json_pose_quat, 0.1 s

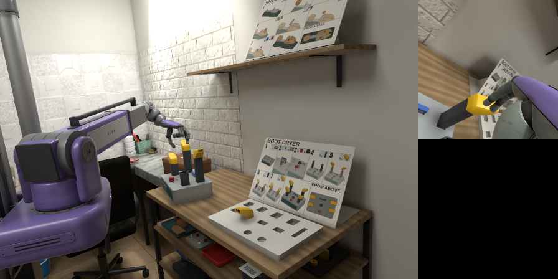R 463 519 275, 12 -24 -96, 96 -21 17, 52, tips 15 14 122, 24 81 123, 7 81 123, -9 32 78, -18 32 70. Camera 237 -778 529, 27 94 -19, 95 -29 -9
{"arm": {"position": [0.463, 0.519, 0.275], "rotation": [0.133, 0.779, 0.613, -0.026], "gripper": 0.052, "thumb": [0.015, 0.014, 0.122], "index": [0.024, 0.081, 0.123], "middle": [0.007, 0.081, 0.123], "ring": [-0.009, 0.032, 0.078], "little": [-0.018, 0.032, 0.070]}}

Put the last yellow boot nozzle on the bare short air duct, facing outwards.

{"arm": {"position": [0.488, 0.472, 0.279], "rotation": [0.121, 0.815, 0.567, -0.016], "gripper": 0.053, "thumb": [0.015, 0.013, 0.122], "ring": [-0.009, 0.031, 0.077], "little": [-0.018, 0.033, 0.071]}}
